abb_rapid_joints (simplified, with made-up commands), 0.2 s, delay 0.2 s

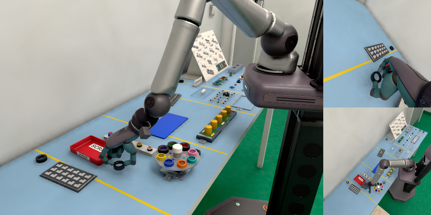R joints -33 61 8 93 65 -25 -46, 535 331 26, 3 1 -100, 98 18 3, 17, tips 17 24 107, 17 68 108, 6 44 68, -10 40 61, -21 39 55. Torso joints 757. Base. Camera 278 955 517, 18 -90 -41, -98 -19 0
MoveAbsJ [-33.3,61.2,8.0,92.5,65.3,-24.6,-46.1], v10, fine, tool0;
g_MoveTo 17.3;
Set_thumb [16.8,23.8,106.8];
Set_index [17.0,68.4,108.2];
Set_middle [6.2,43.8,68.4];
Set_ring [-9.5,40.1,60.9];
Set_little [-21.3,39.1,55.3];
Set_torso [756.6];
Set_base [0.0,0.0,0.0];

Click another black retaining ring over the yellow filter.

MoveAbsJ [-35.4,48.0,6.7,98.7,85.0,-23.6,-61.8], v300, fine, tool0;
g_MoveTo 2.6;
Set_thumb [17.9,33.7,103.0];
Set_index [19.3,57.3,103.2];
Set_middle [6.2,43.8,63.6];
Set_ring [-10.5,41.2,57.3];
Set_little [-20.8,40.9,51.9];
Set_base [-0.1,0.0,0.0];
